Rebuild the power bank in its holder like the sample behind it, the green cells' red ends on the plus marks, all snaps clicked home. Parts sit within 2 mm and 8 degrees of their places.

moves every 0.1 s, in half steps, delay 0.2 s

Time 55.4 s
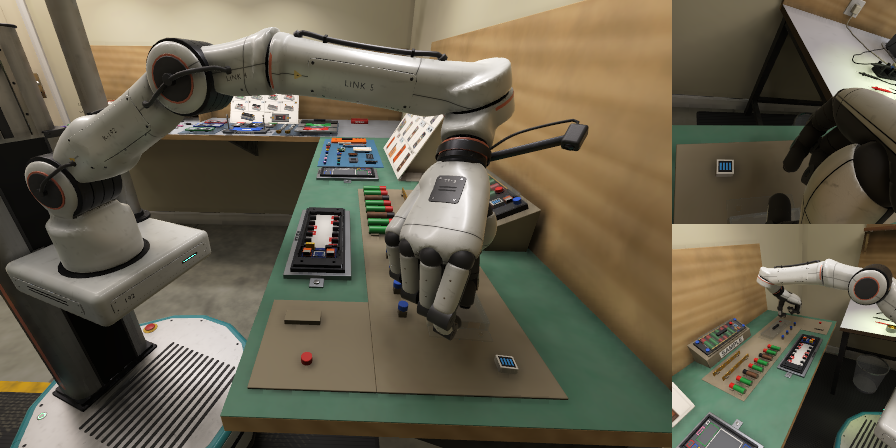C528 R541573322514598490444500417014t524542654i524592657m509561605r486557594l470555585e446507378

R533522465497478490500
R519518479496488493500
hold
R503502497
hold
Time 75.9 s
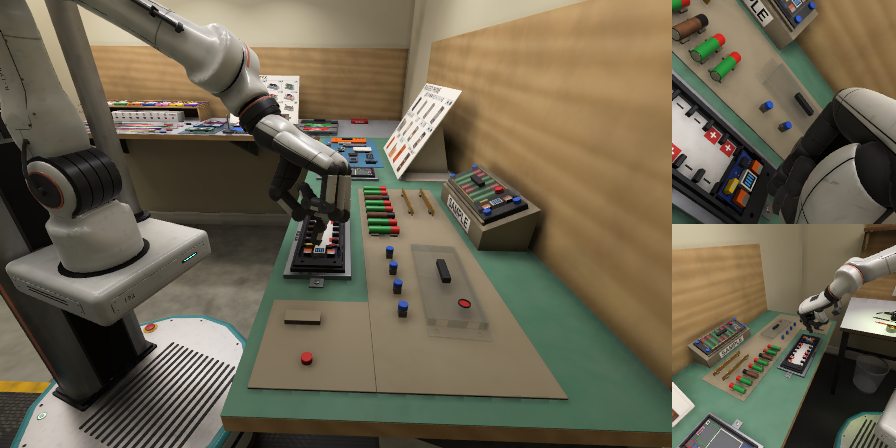C528 R492566362499596474600500496000t530563615i525568677m509562606r486557594l469555584e366465395

Rt493429537i499558496l501500500
Rt497447509i501538493
Rt499476497
hold
hold
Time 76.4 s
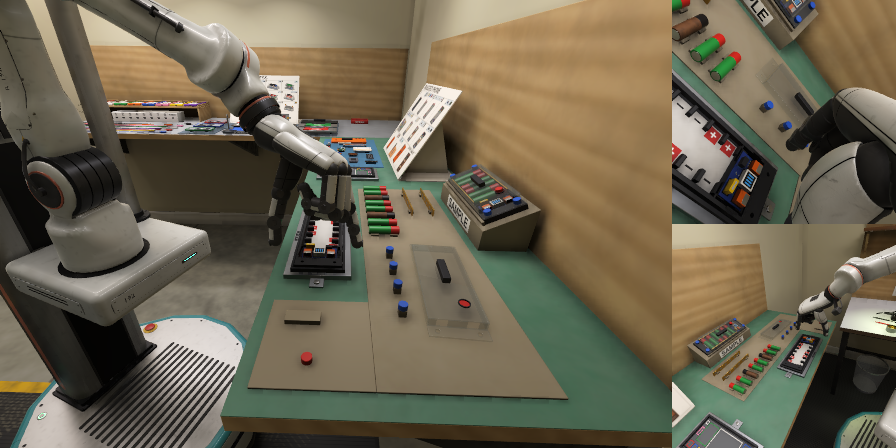C528 R492566362499597474600500496087t522493677i521641678m509562606r486557594l469555584e366465395

hold
hold
hold
R511498504503500500500t500510502i499498500
R522494513506500501500t500516502i499493500
R532496523507500499500t500517501i499492499
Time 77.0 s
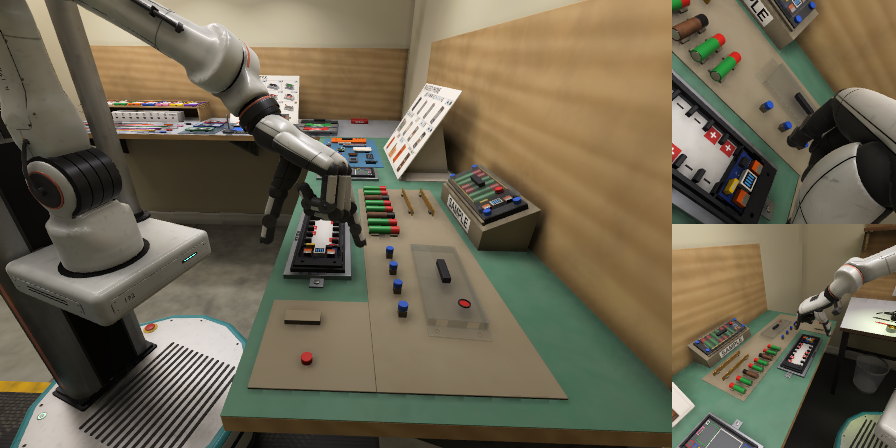C528 R493565363499597475600500496093t521487675i522641678m509562606r486557594l469555584e367465395

R537498529507500499500t500512500i500493499
R540500532510500499500t500511500i500492499
R544502534510500499500t500513500i500488500
R547504534510500499500i500488500
R545502535512500498500t500503500i500495500
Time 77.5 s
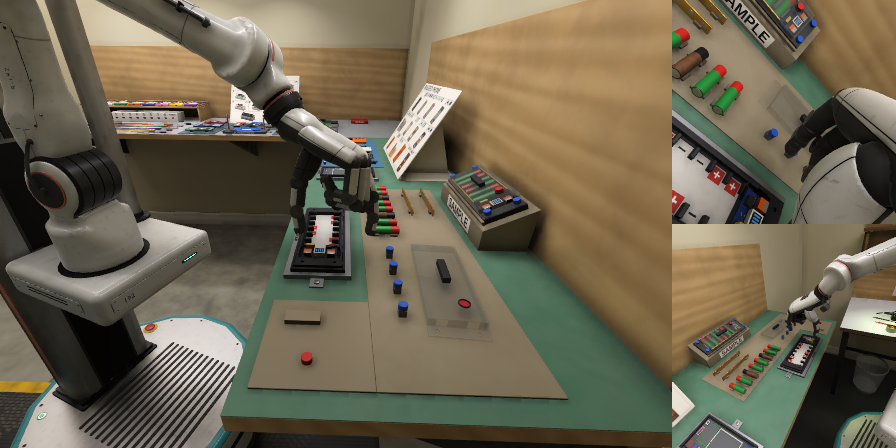C528 R503564372498598482600501496062t521510677i521626678m509562606r486557594l469555584e375465393

R544502534512500498500t500502500i500495500
R544502534512498498500m500500499
R544504534512498498500t500501500i500498500m500500499
R544502534512500498500t500501500i500498500
R544506534512500498500i500499500m500500501
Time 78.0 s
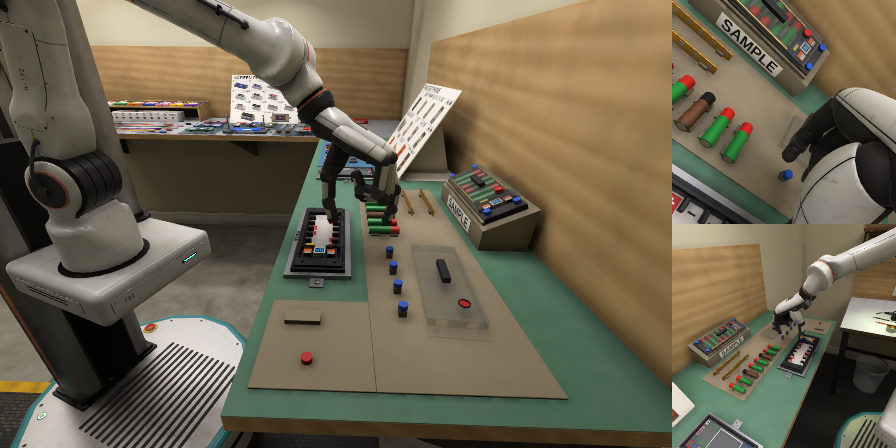C528 R513564381498599490600501497052t521516677i521617678m509562605r486557594l469555584e384465392

R544508534510500499500
R537514529509500498500
R532518526509500498500
R521522516
R512522505
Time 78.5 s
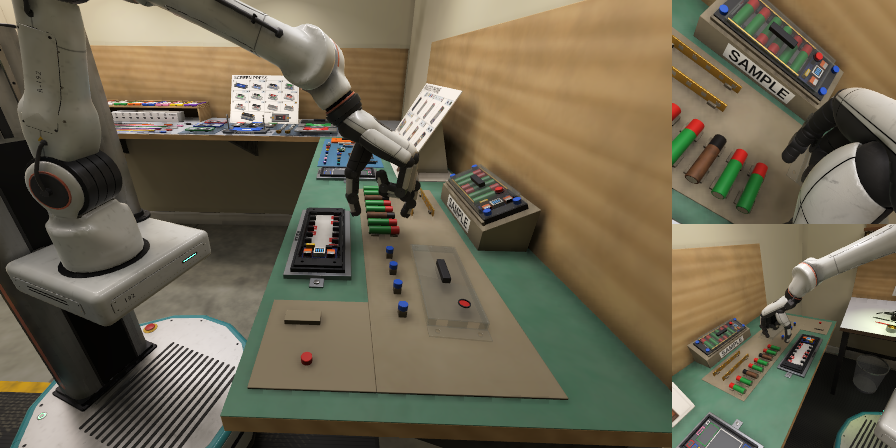C528 R524566391499600499600501497051t521516677i521616678m509562606r486557594l469555584e394467392

R504514499503500497500
hold
hold
hold
R502520496
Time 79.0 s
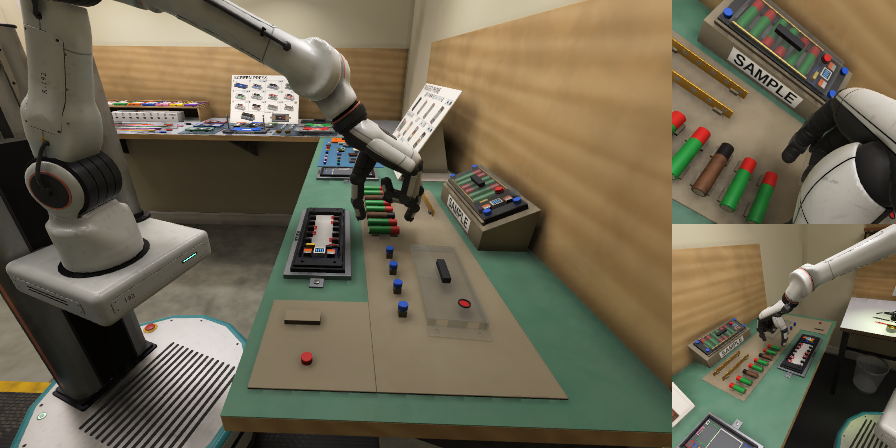C528 R526569393499600501600501497051t521516677i521616678m509562606r486557594l469555584e398468392

R502534496498502501500
R500538497
R500528497
R500518497
hold
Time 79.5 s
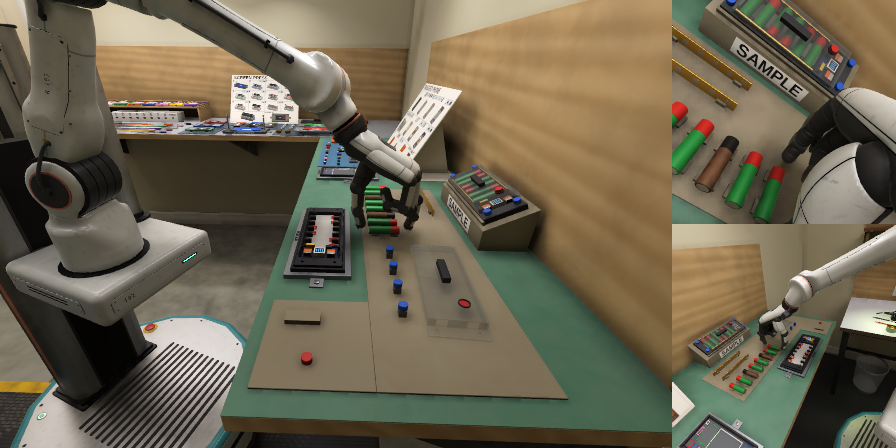C528 R526575393499600500600501496051t521516677i521616678m509562606r486557594l469555584e400469392

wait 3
R502504496t500502500i500497500
Rt500505500i500495500
Ri500495500
Rt500504500i500495500
Rt500504500i500495500
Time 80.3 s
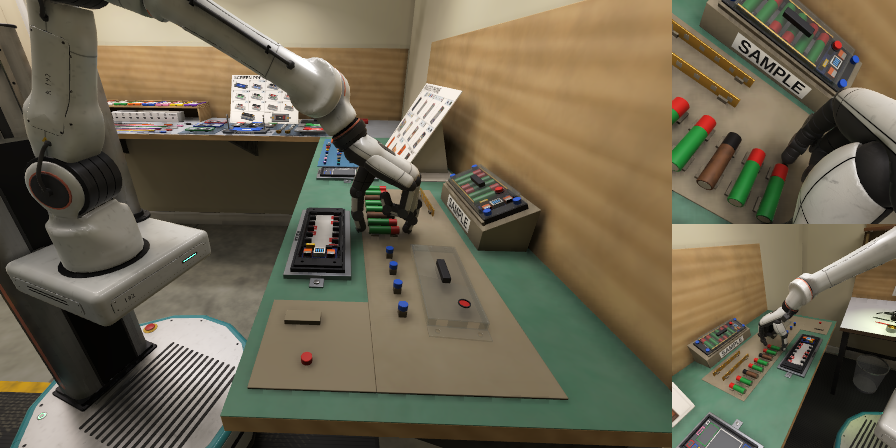C528 R526576393499600500600501496048t521518677i521614678m509562606r486557594l469555584e400469392

Rt500504500i500495500
Rt500504500i500495500
Rt500505500i500495500
Rm500500499r500500499
Rt501510498i501490498m500500495r500500496l501501497
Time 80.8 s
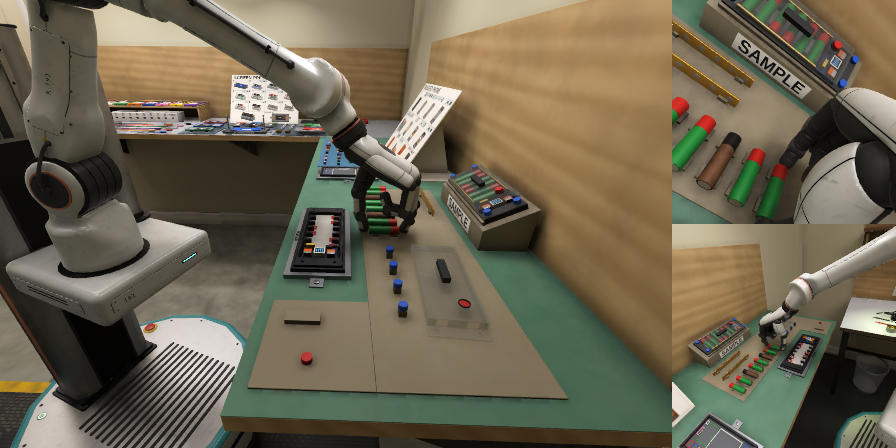C528 R526576393499600500600501496039t521524677i521607678m509562606r486557593l469555584e400469392

R500498497t501515497i502485497l501501496
R502476499m500500495r500500496
R496452495t501516498i502484498m500500495r500500496l501501496
R472454482r500500496
R443472467m500500496r500501496l501501497
R424488456i501484497m500500496r500501496l500501497
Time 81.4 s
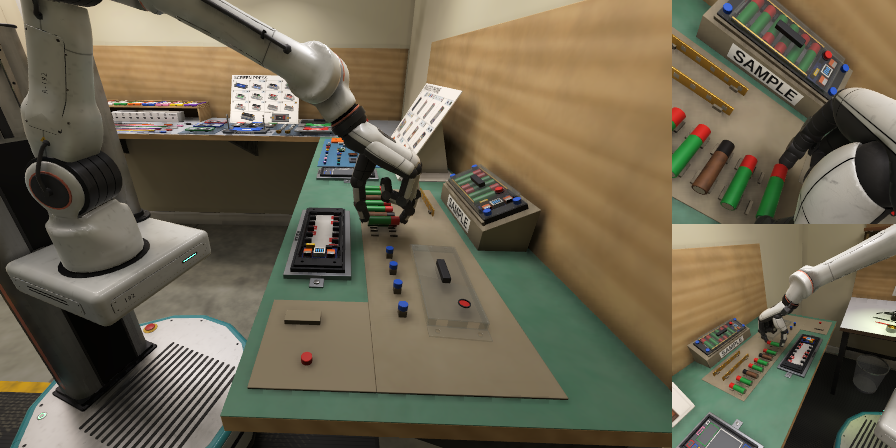C528 R525569393499600500600501496037t521525676i522606678m509562598r486558588l470557579e398468392

R412498451
R408506449501500502500m500500496r499501496l500501497
R408510449m500501496l500501497
R426516458
R449522470m500502498r500502498
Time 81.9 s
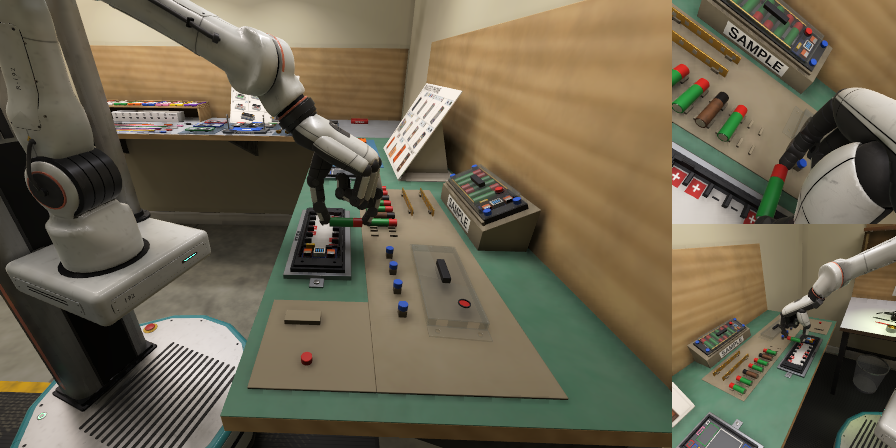C528 R503566381501600501600499496037t521525676i521605678m509562592r486559582l469558574e378465393

R475518482
hold
hold
R500504497
R500506497
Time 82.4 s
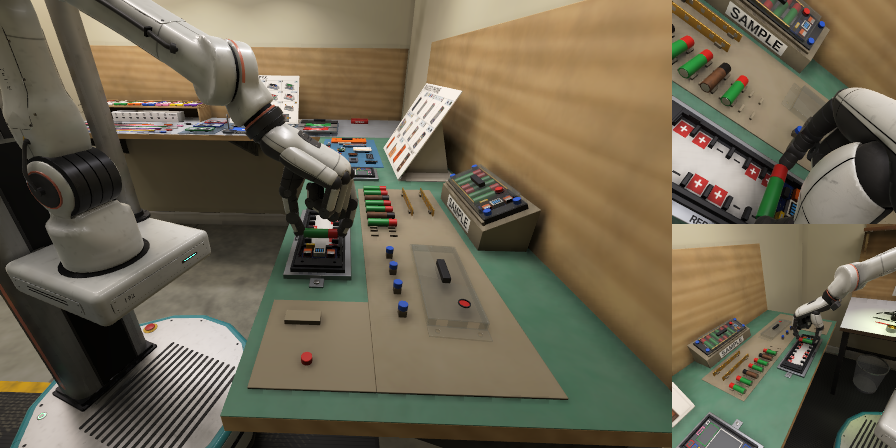C528 R494569376500600501600500496038t521525676i521605678m509564589r486560580l469559573e369465395

R500512497
R500518497
R499520496
R502518496
R502512496
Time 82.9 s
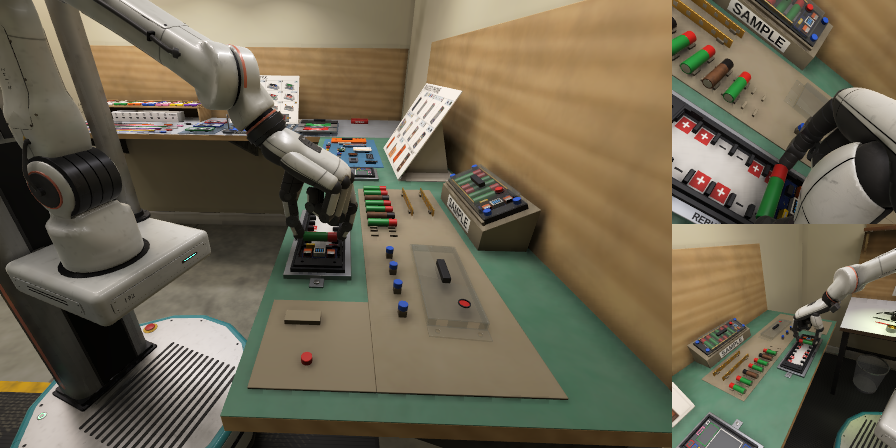C528 R494571376499600501600501496038t521525676i521605678m509564589r486560580l469559573e370465394

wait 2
Rt501512498i501488498
Rt500504500i500496500
Rt500499500i500501500
Rt500499500i500501500
Rt500498500i500502500
Rt500498500i500503500
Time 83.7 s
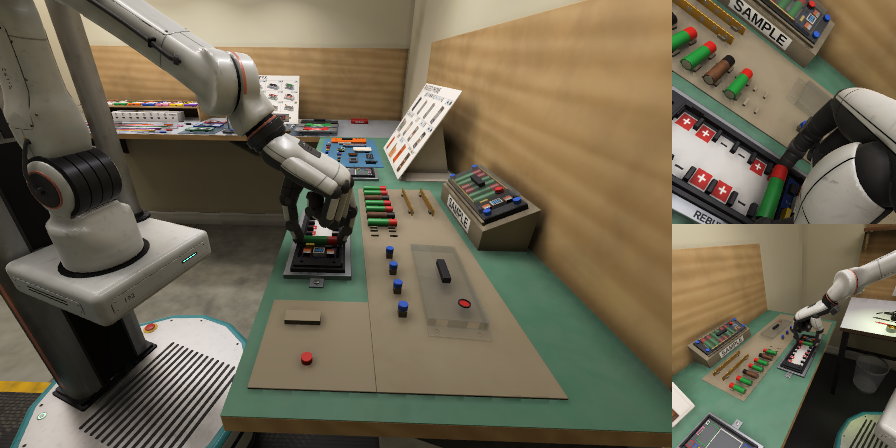C528 R494572376499600501600501496041t521523677i521606678m509564589r486560580l469559573e371465394

Rt500495500i500507500m500499502r500499502l500499502
Rt500493500i500512500m500499508r500498506l500498505
Rt500495500i500511500m500497511r500498505
Ri500504500m500498510r500498509l501498507
R500500497i500499500m500500508l501499506
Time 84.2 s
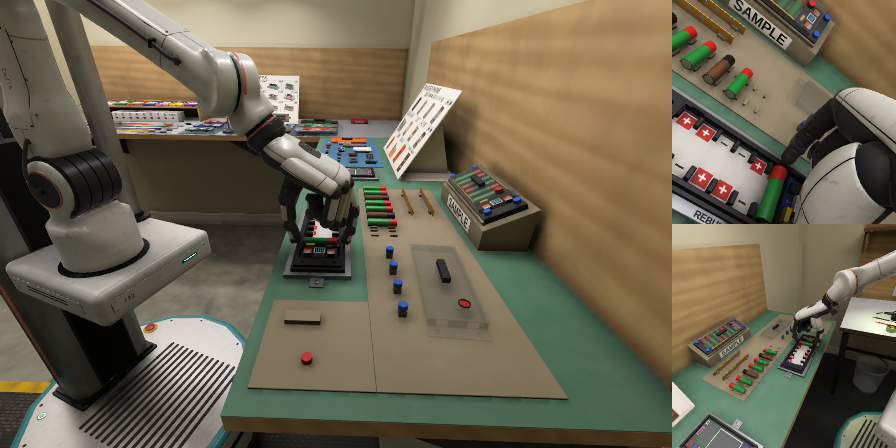C528 R494573376499600501600501496052t521516677i521618678m509562597r486558585l469557577e371465394

R500490497r500499506l501499506
R504478499r500500503l501500503
R518476509m500500501r500500502
R535482523
R553492539m500500501
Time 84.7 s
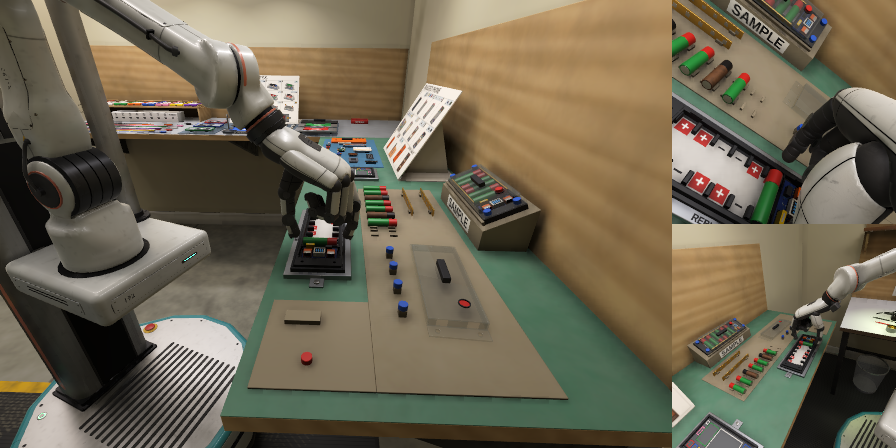C528 R495568377500600501600500496052t521516677i521617678m509562605r486557593l470556584e370465394

R571498550
R577502558
R577504558
R578504560
R575506555502498499500
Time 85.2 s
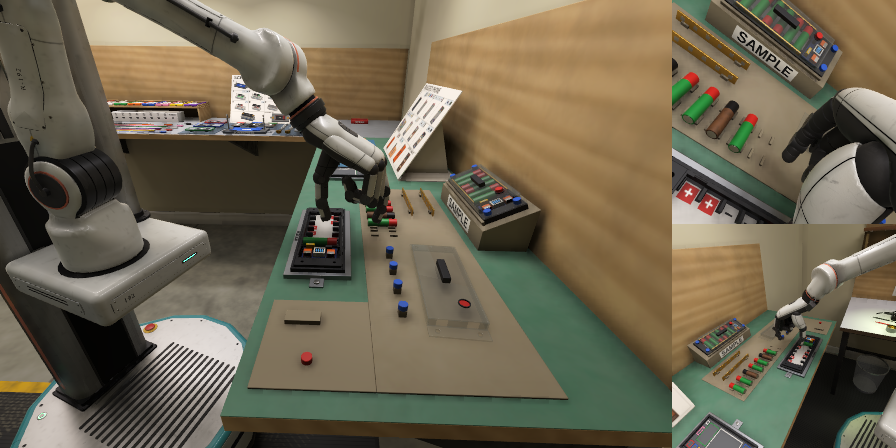C528 R513567391498600500600502496052t521516677i521617678m509562606r486557593l470556584e385466393

R561510545
R544516531
R523512515502500496500
hold
hold
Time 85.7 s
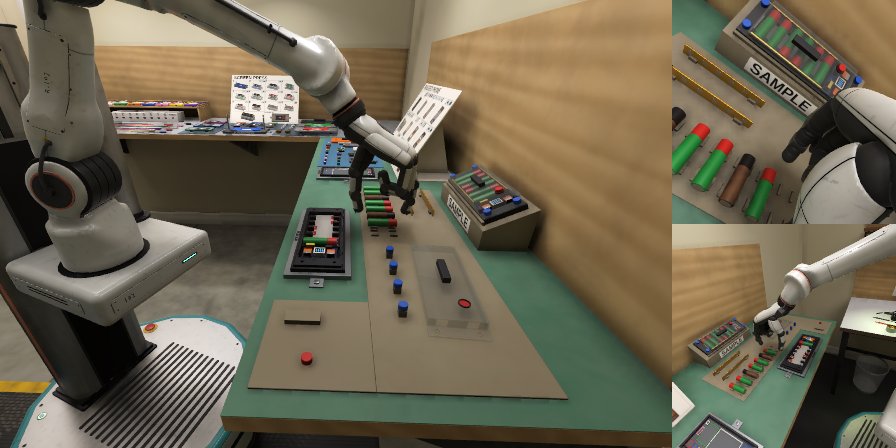C528 R526569402498600500600502497052t521516677i521617678m509562606r486557593l470556584e398468394

hold
hold
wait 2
R499502496
hold
hold
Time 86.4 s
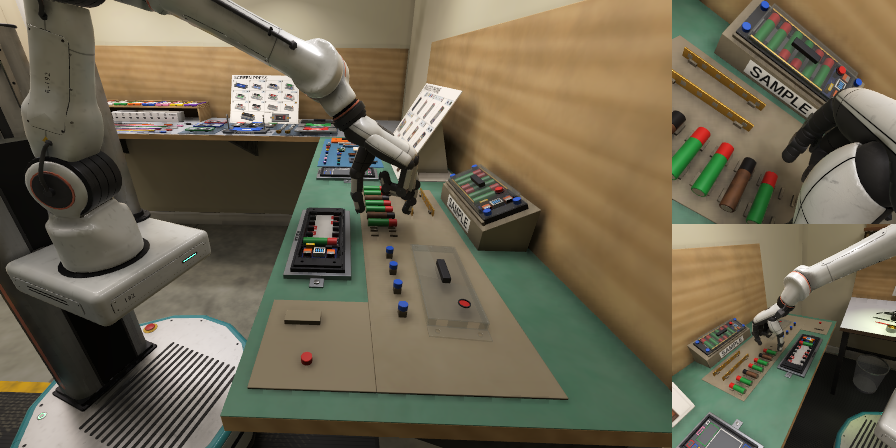C528 R526569402499600501600501497052t521516677i521617678m509562606r486557593l470556584e398468394

hold
R503518497
R504534499
R502538499
R500530497
R500518497
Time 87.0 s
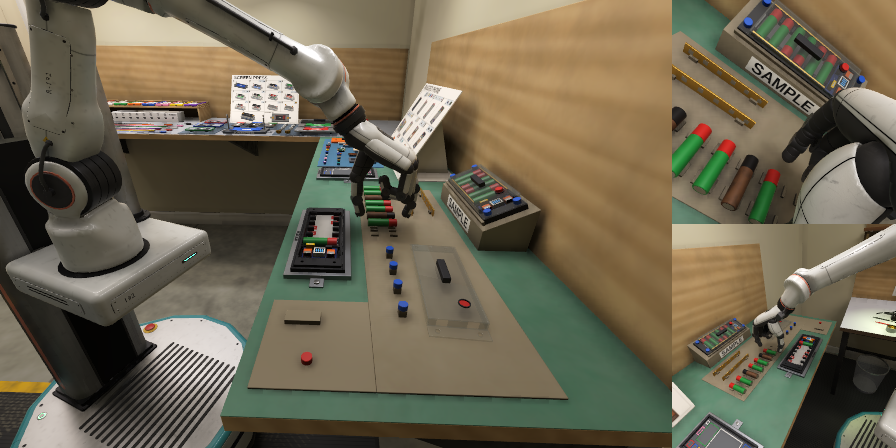C528 R527573402499600501600501497052t521516677i521617678m509562606r486557593l470556584e400469394

hold
hold
hold
Rt500503500i500497500
Rt500505500i500495500
Rt500505500i500495500
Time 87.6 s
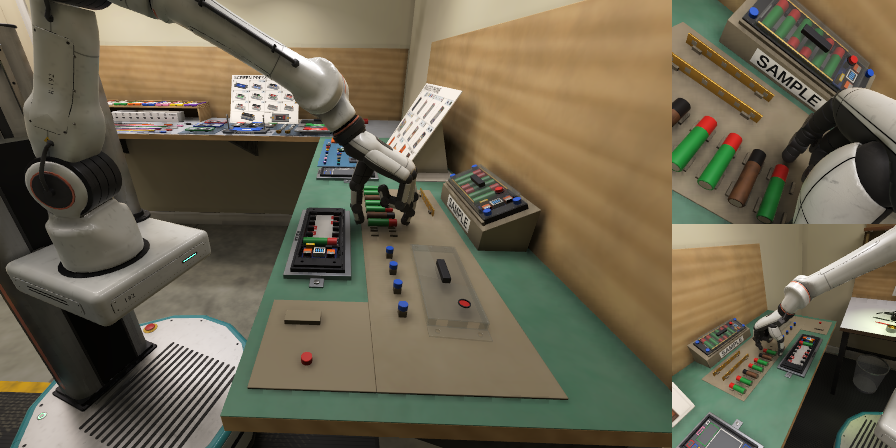C528 R527576402499600501600501497052t521516677i521616678m509562606r486557593l470556584e400469394

Rt500504500i500495500
Rt500504500i500495500
Rt500504500i500495500
Rt500504500i500495500
Rt500504500i500494500
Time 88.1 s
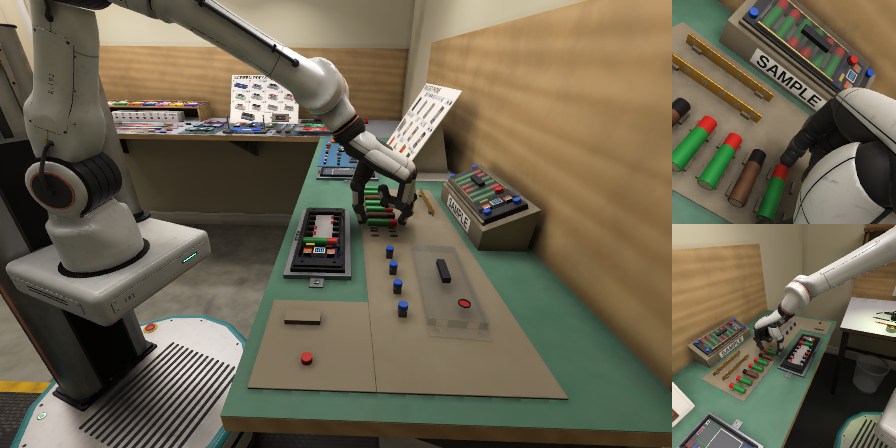C528 R527576402499600501600501497041t521523677i521608678m509562606r486557593l470556584e400469394

Rt500502500i500497500
Rt501508499i501493499m500500497r500500498l500500498
Rt501514498i502487498m500499495r500500496l500500496
Rt501515497i502485497r500500496l501501496
R502500496t501517497i501484497m500500495r500500496l501501496
R502476496t501516498m500500495r500500496l501501497
R496452495r500501496l500501497
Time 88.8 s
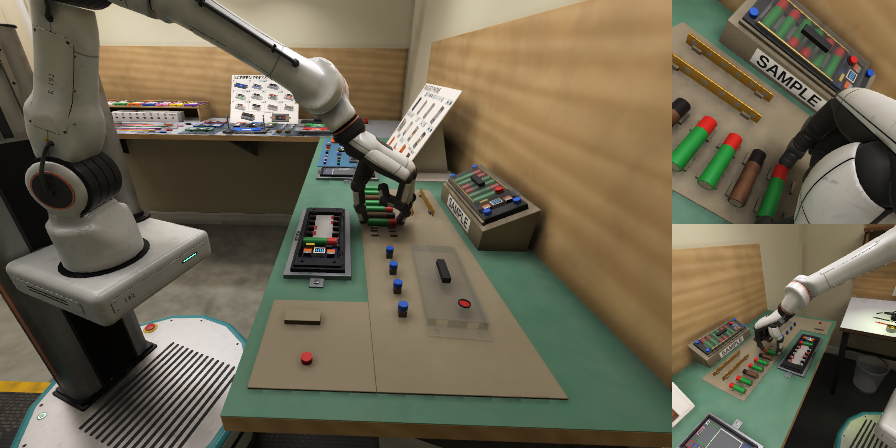C528 R527576402499600501600501497037t521525676i522606678m509561601r486557589l470556580e400469394

R471454480m500500496r500501496l500501497
R442472462m500500496r499501496l500501497
R424488449
R413498445m500501496r499501497l500501497
R407506442
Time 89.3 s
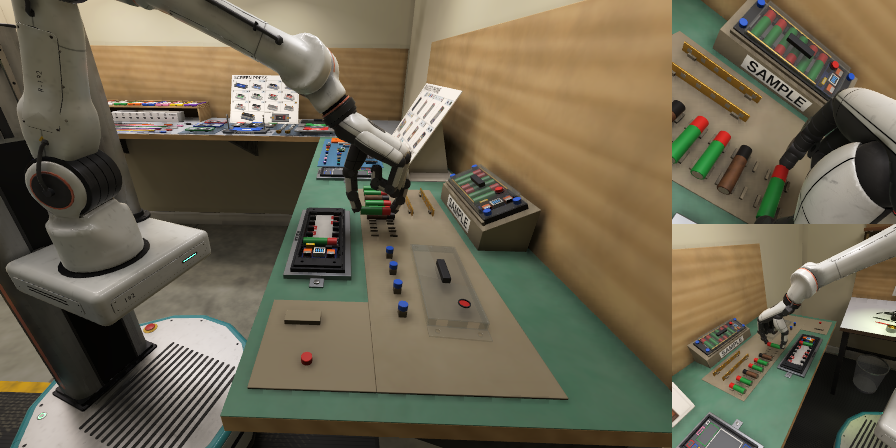C528 R520567398500600500600500497037t521525677i521605678m509562594r486558584l470558576e391467393

R411508444
R427516454m500502498r500502499
R449522467
R473518481
R492508491r500502499
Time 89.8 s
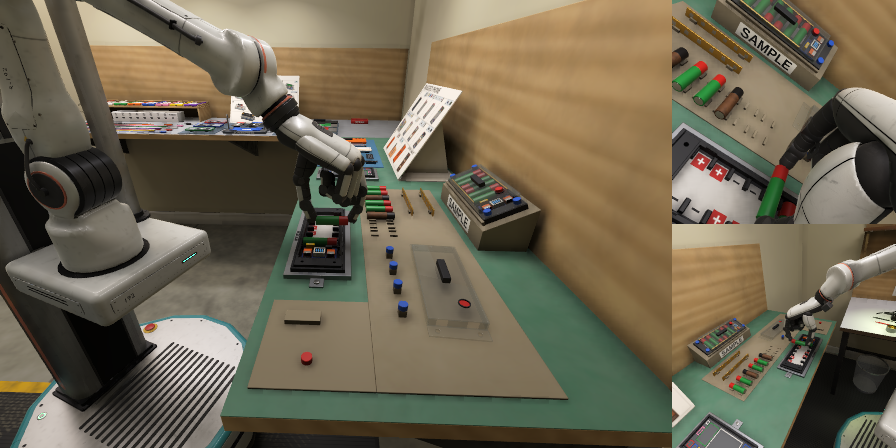C528 R497567385501600501600499497037t521525677i521605678m509563590r486559581l469559573e370465394

hold
hold
R502512496500500503500
R503518495
R505522496
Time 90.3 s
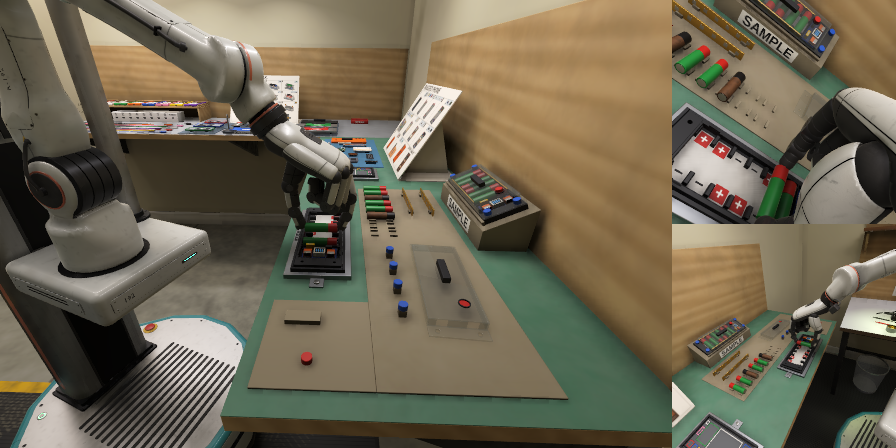C528 R494569383499600501600501497038t521525677i521605678m509564589r486561580l469559573e368465395

R502518496
R500512497
hold
hold
hold
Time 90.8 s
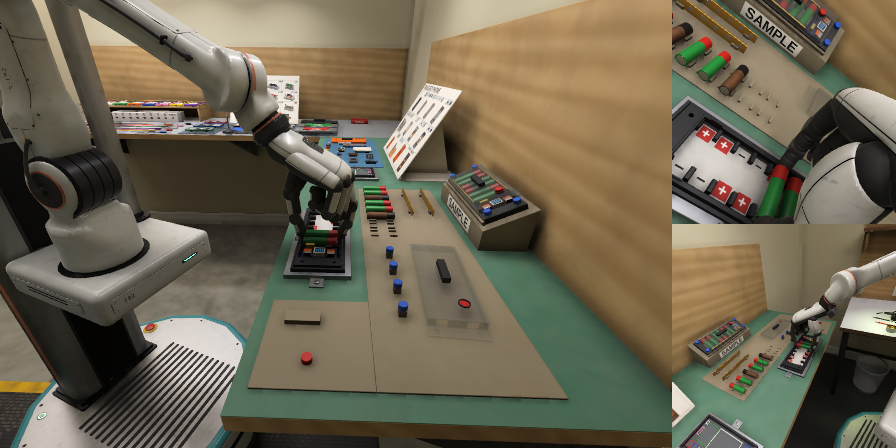C528 R494572382498600501600502497038t521525677i521605678m509564589r486561580l469559573e370465394

Rt500508499i501492499
Rt500501500i500499500
Rt500499500i500501500
Rt500499500i500502500
Rt500498500i500502500
Rt500498500i500503500
Rt500493500i500509500m500498506r500497504l500499502
Ri500511500m500497510r500496505l501497508
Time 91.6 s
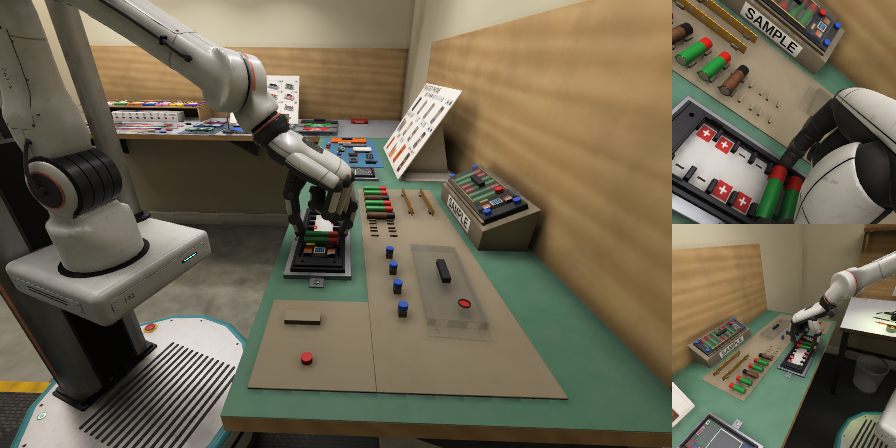C528 R494572382499600501600501497042t521523677i521608678m509564589r486561580l469559573e370465394

Ri500507500m500497511r500497510l500499506
Ri500501500m500500509l500499503
Rm500501506r500500506l500500502
Rm500501504l501500502
R502496496r500500503l501500502
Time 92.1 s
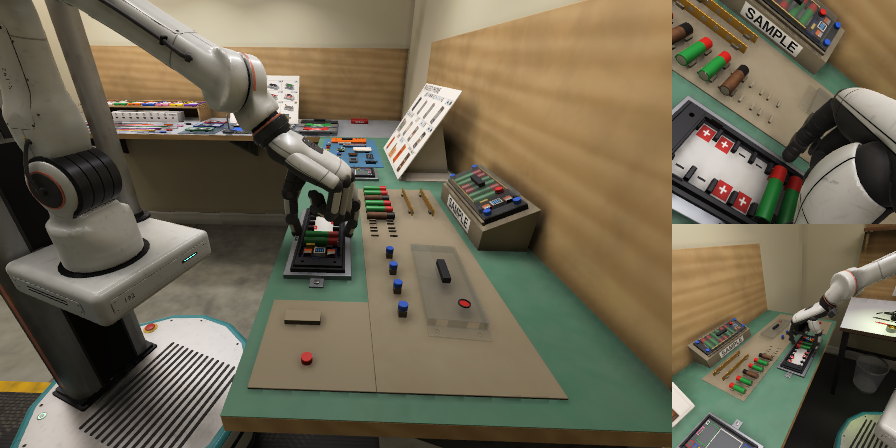C528 R494572382499600501600502497052t521516677i521617678m509562603r486557590l469557579e370465394

R502482496l500500502
R512474508m500500501l500500502
R530478530r500500501l500500502
R548490551
R565496568l501499501
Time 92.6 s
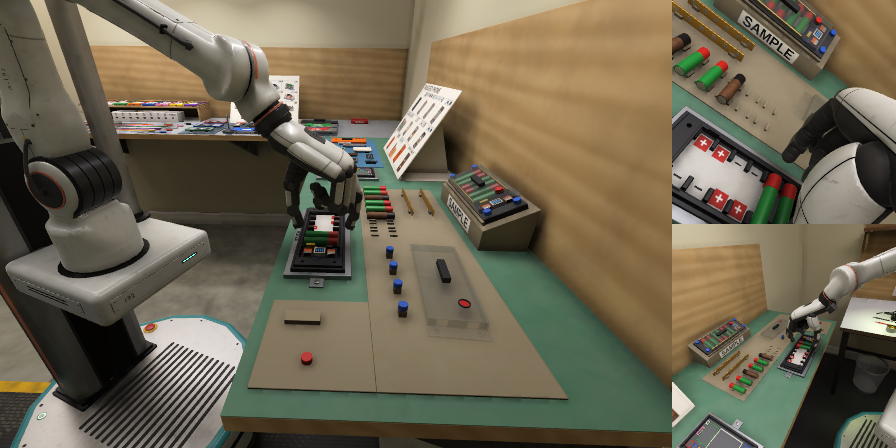C528 R496568384499600501600501497052t521516677i521617678m509562605r486557593l469557582e369465394

R574500579l501499501
R576502582
R574504579
R575504581l500500501
R566508570
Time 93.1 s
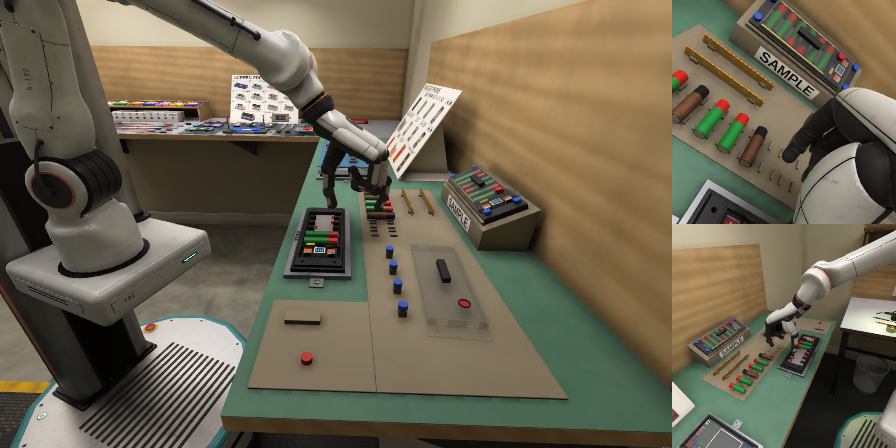C528 R516567406497600500600503497052t521516677i521617678m509562606r486557594l470556584e388466395

R553514557
R533514533502500496500
R515510511
hold
hold
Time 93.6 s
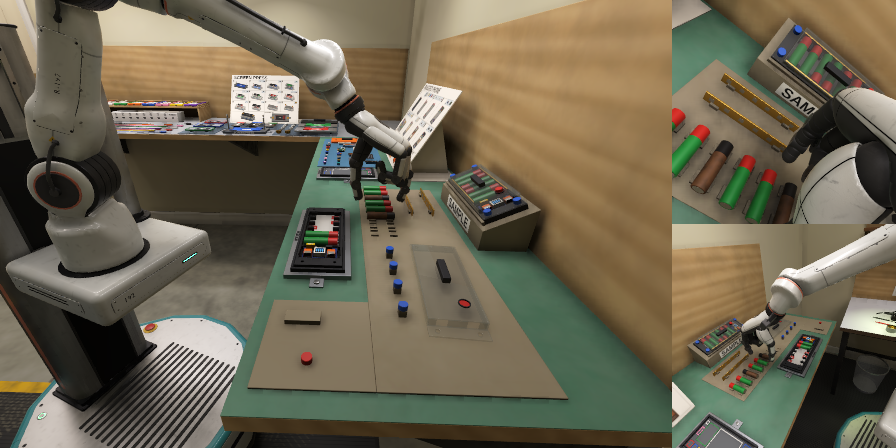C528 R527569419498600500600502497052t521516677i521617678m509562606r486557594l470556585e400469398

R500502497
R502510499
R503524497
R502534496502500499500
R499534496
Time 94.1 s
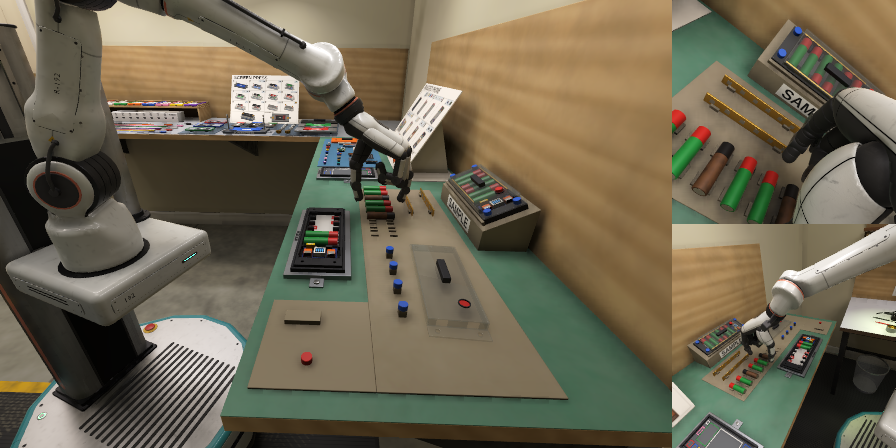C528 R527570420499600500600501496052t521516677i521617678m509562606r486557594l470556585e399469398

R500522497
hold
R500504497
hold
hold
Rt500505500i500495500
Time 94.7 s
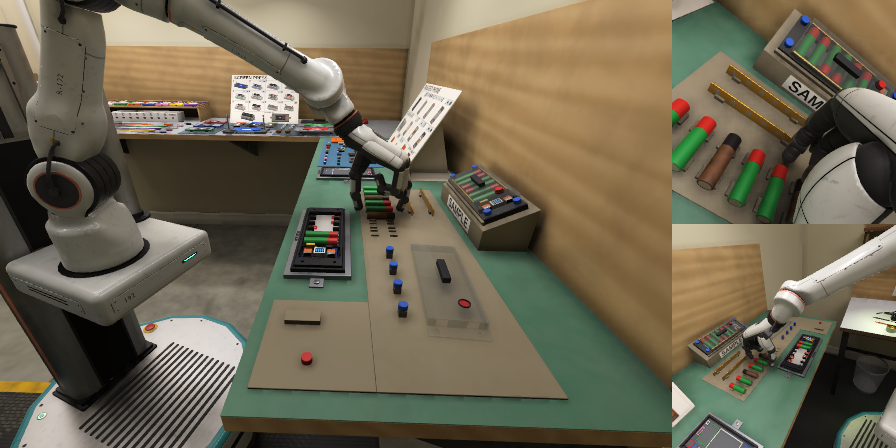C528 R527576419500600501600500496052t521516677i521617678m509562606r486557594l470556585e401470398

hold
Rt500505500i500495500
Rt500504500i500495500
Rt500504500i500495500
Rt500504500i500495500
Rt500504500i500494500
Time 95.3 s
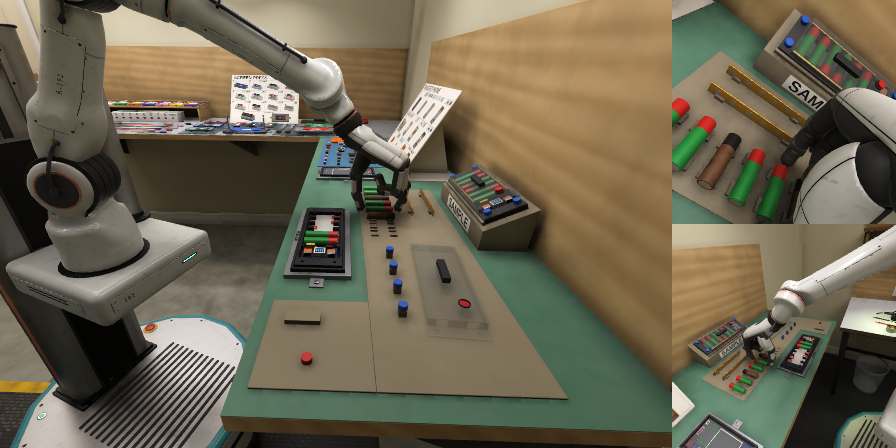C528 R527576419500600501600500496042t521522677i521610678m509562606r486557594l470556585e401470398

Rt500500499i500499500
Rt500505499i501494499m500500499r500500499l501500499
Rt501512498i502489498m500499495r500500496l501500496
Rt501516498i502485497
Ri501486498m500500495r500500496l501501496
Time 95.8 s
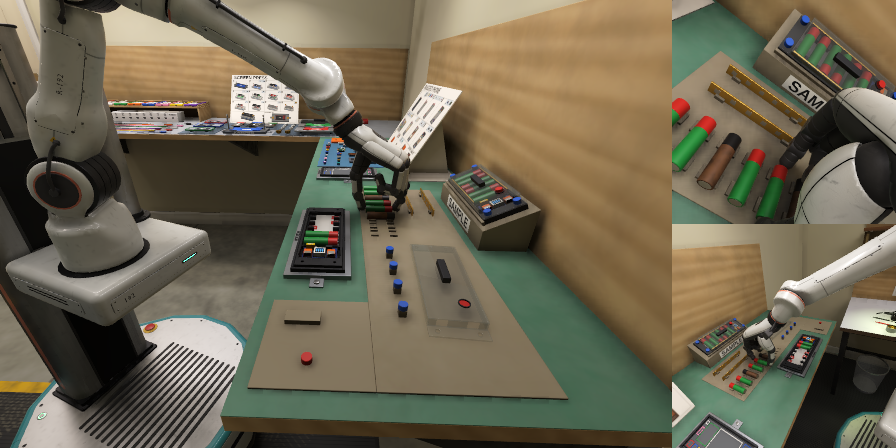C528 R527576419500600501600500496038t521525676i522606678m509562604r486557593l470556583e401470398

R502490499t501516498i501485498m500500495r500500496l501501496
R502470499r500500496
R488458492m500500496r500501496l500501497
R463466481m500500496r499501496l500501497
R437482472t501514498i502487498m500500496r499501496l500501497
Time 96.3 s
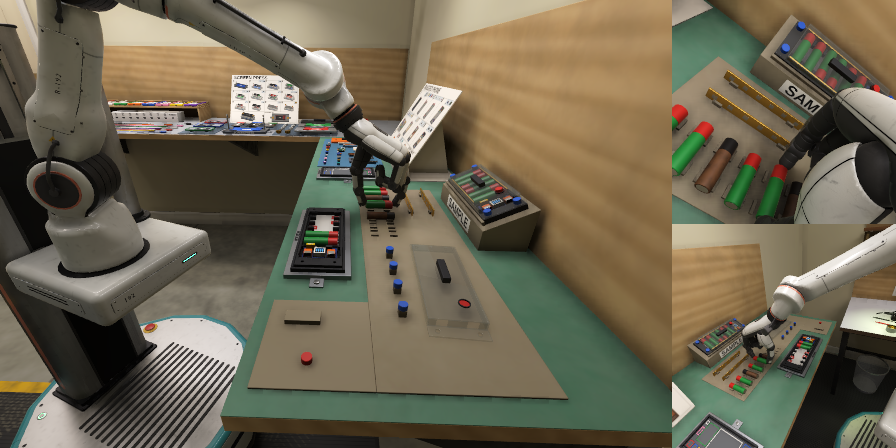C528 R526570419500600501600500496030t522530676i522601677m509561596r486557586l470557577e398469398

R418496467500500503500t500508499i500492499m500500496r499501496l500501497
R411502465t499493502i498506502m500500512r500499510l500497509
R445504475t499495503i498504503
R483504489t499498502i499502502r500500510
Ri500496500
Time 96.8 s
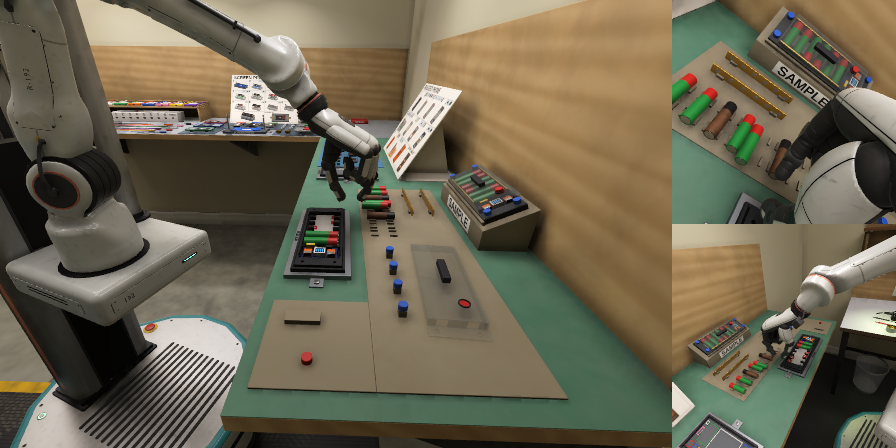C528 R508567412500600501600500496015t522540675i522592677m509560599r486557588l469556579e381465395

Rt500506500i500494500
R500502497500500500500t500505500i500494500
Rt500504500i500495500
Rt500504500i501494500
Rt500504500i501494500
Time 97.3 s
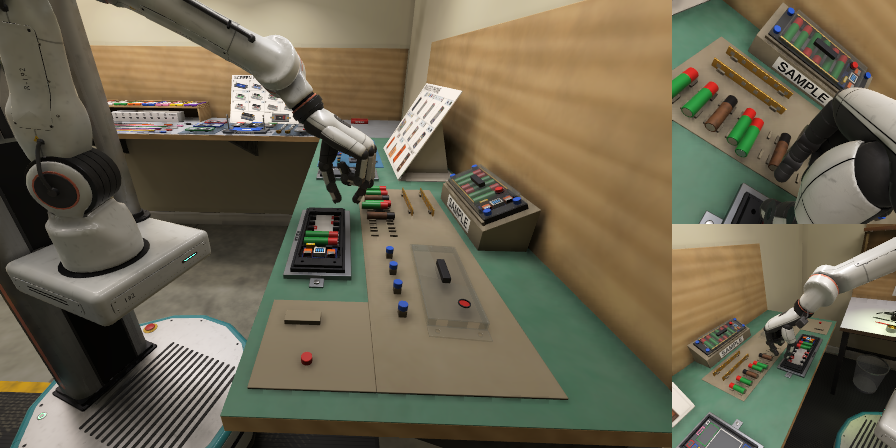C528 R507567412500600501600500496009t522544677i522587678m509561605r486557594l469555584e379465395

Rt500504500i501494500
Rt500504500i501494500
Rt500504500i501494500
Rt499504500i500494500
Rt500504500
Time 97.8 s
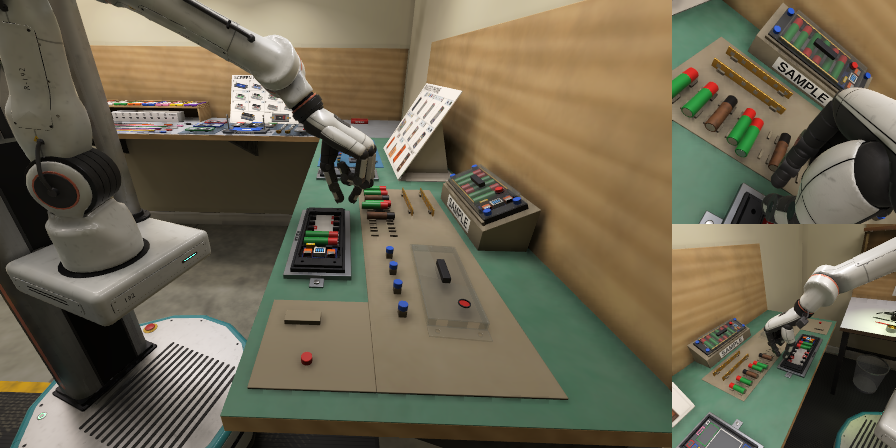C528 R507567412500600501600500496000t522550677i523578679m509561605r486557594l469555584e379465395

R503502497t499500500i499506499
R507500499t500493500i499513499
R511496504t500487500i498520500
R516496507t500484500i498519500
R522498510t500483500i499517500
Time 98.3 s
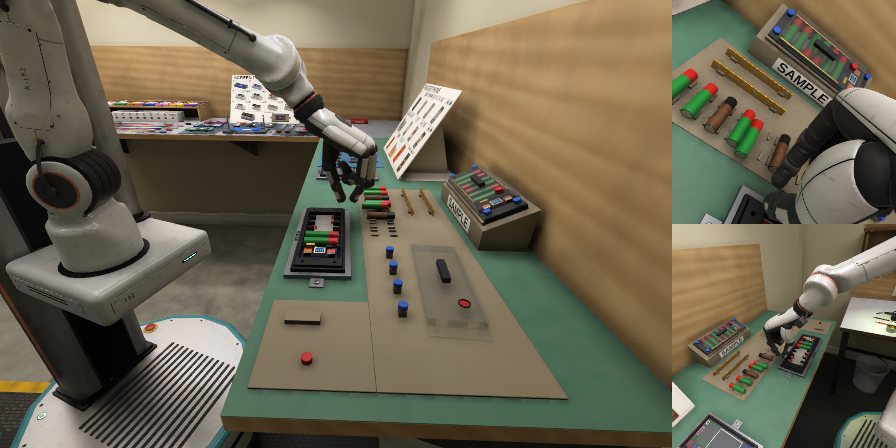C528 R508567412500600501600500496006t521547677i522586678m509562605r486557594l469555584e380465395

R526500512t500482500i499517500
R528500515t500482500i500517500
R530502514t500486500i500513500
R531502516i500508500
R531502516
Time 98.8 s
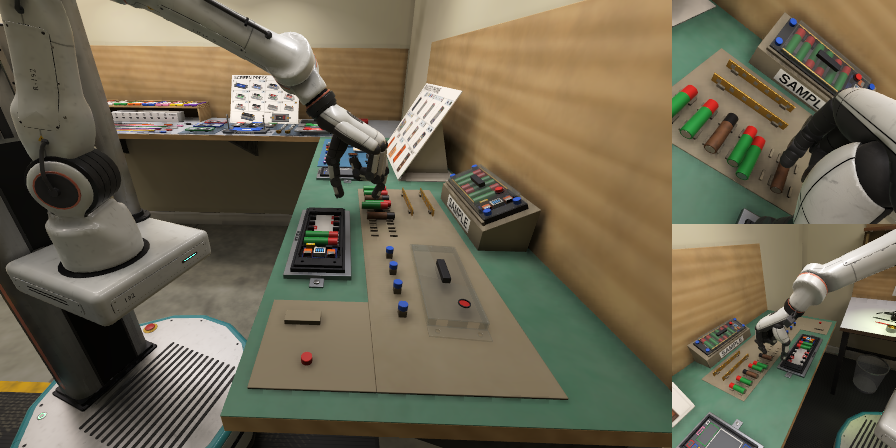C528 R515566417499600500600501496046t521520677i521613678m509562605r486557594l469555584e387466396

R528504515i500501500
R527504514t500499500
R526504512
R522506510
R518508509500500500500
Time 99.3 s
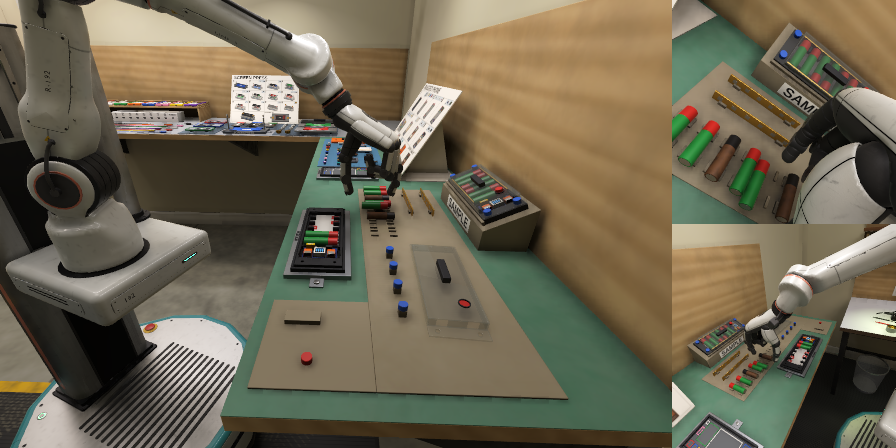C528 R522566421499600500600501496051t521516677i521616678m509562605r486557594l469555584e394468398

R512508505
R508508501
R504508499
hold
hold
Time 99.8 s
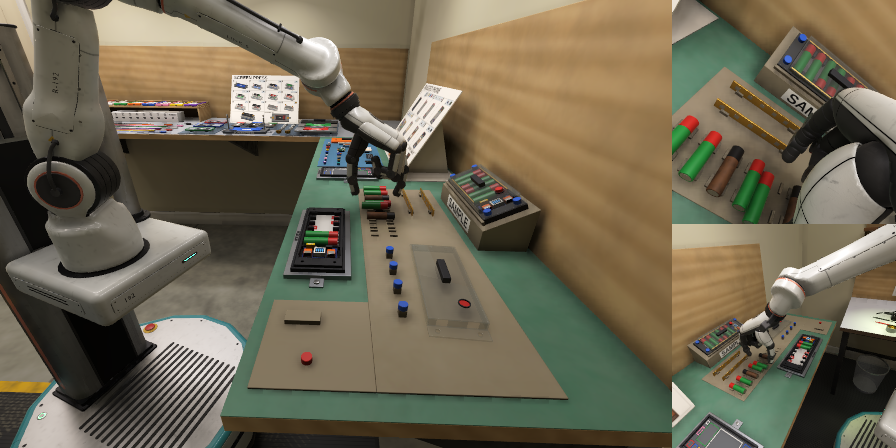C528 R525568423499600500600501496052t521516677i521617678m509562605r486557594l469555584e397468399

R502502496
R502506496
R500520497
R500536497500498500500
R500542497
R502536496
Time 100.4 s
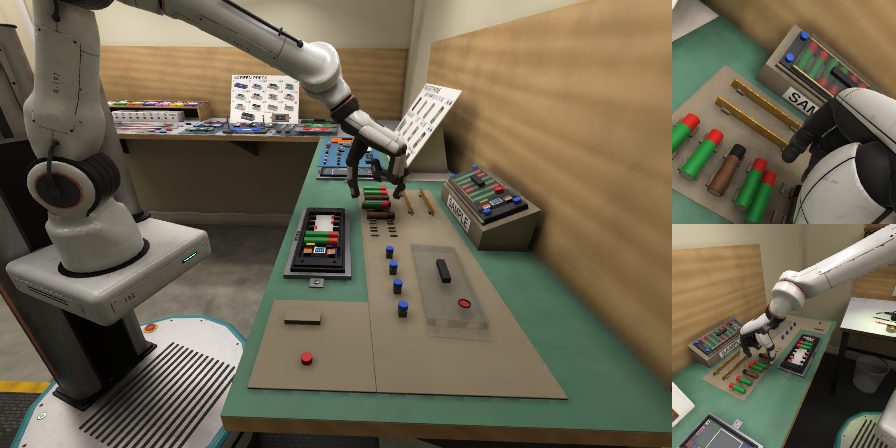C528 R525570423499600500600501496052t521516677i521617678m509562605r486557594l469555584e398469399

R500522497
hold
hold
hold
Rt500503500i500497500
